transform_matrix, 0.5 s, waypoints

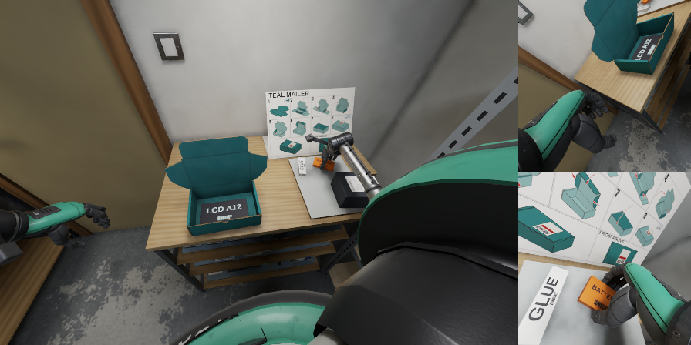R 457 -583 856, 1 0 -100, 65 -76 0, 51, tips 16 11 124, 21 78 126, 4 78 126, -12 78 122, -27 74 109. L 464 242 962, -1 1 -100, -65 76 1, 44, tips 15 -17 125, 21 -76 126, 4 -76 125, -13 -77 121, -28 -79 109. Base. Head -29 46. Camera 83 -39 1418, 59 -33 -73, -48 -88 1
right matrix: 0.762 0.648 0.011 0.457 0.648 -0.762 0.005 -0.583 0.011 0.003 -1.000 0.856; gripper: 0.051; thumb: 0.016 0.011 0.124; index: 0.021 0.078 0.126; middle: 0.004 0.078 0.126; ring: -0.012 0.078 0.122; little: -0.027 0.074 0.109
left matrix: -0.763 -0.647 -0.012 0.464 -0.647 0.763 0.007 0.242 0.004 0.013 -1.000 0.962; gripper: 0.044; thumb: 0.015 -0.017 0.125; index: 0.021 -0.076 0.126; middle: 0.004 -0.076 0.125; ring: -0.013 -0.077 0.121; little: -0.028 -0.079 0.109
base: 0.000 0.000 0.000
head: -0.498 0.799

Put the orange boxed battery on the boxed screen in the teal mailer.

right matrix: 0.772 0.635 0.010 0.457 0.635 -0.772 0.000 -0.583 0.008 0.006 -1.000 0.893; gripper: 0.037; thumb: 0.016 0.024 0.123; index: 0.021 0.070 0.125; middle: 0.004 0.073 0.125; ring: -0.013 0.078 0.122
left matrix: -0.763 -0.647 -0.012 0.465 -0.647 0.763 0.007 0.242 0.004 0.013 -1.000 0.962; ring: -0.013 -0.078 0.121
base: 0.000 0.000 0.001
